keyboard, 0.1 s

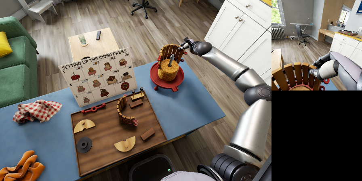R 273 578 631, -55 75 37, 55 -1 84, 4, tips 12 28 104, 18 45 106, 3 45 104, -11 43 102. Base. Camera 850, 0 87 49, 100 0 0

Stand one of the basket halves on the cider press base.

> f14 x4
